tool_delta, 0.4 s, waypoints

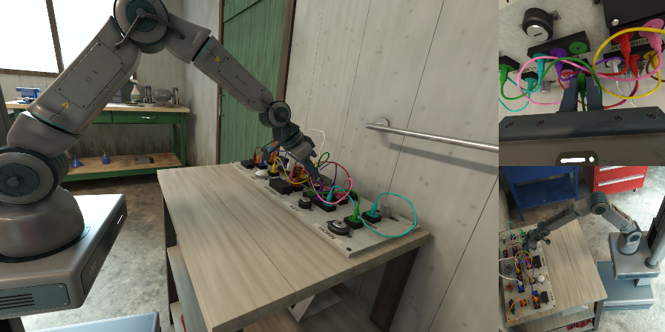R 213 221 643, 64 76 14, -22 0 98, 11. Base. Camera 318, 2 31 95, 100 -7 0

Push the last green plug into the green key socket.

R506500505500500500489 B500500500
